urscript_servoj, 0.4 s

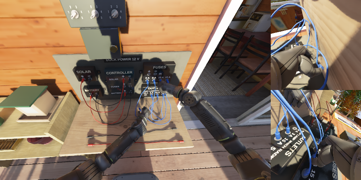R joints 16 42 -19 109 68 -29 -103, 593 -201 226, 97 0 -24, 0 100 0, 12, tips 13 22 104, 12 57 105, 5 37 62, -9 34 56, -18 33 50. L joints 15 -1 -50 79 -37 -38 -16, 533 -75 20, 80 32 -52, -37 93 0, 12, tips 13 -22 104, 13 -56 106, 5 -37 62, -9 -34 55, -18 -33 50. Torso joints 686. Base. Camera 134 -6 653, 70 -4 -71, -6 -100 0
servoj([0.2722, 0.7306, -0.3276, 1.8937, 1.1929, -0.5024, -1.8020]) # right
rq_move(216) # right
set_thumb([0.013, 0.022, 0.104]) # right
set_index([0.012, 0.057, 0.105]) # right
set_middle([0.005, 0.037, 0.062]) # right
set_ring([-0.009, 0.034, 0.056]) # right
set_little([-0.018, 0.033, 0.050]) # right
servoj([0.2645, -0.0234, -0.8756, 1.3863, -0.6430, -0.6589, -0.2806]) # left
rq_move(216) # left
set_thumb([0.013, -0.022, 0.104]) # left
set_index([0.013, -0.056, 0.106]) # left
set_middle([0.005, -0.037, 0.062]) # left
set_ring([-0.009, -0.034, 0.055]) # left
set_little([-0.018, -0.033, 0.050]) # left
set_torso([0.686])
set_base([0.000, 0.000, 0.0000])

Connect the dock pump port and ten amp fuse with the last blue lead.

set_thumb([0.013, 0.021, 0.105]) # right
set_ring([-0.009, 0.033, 0.056]) # right
servoj([0.2760, 0.0425, -0.9087, 1.4182, -0.5845, -0.5927, -0.3196]) # left
rq_move(255) # left
set_thumb([0.013, -0.028, 0.103]) # left
set_index([0.013, -0.049, 0.104]) # left
set_base([0.000, 0.000, 0.0001])
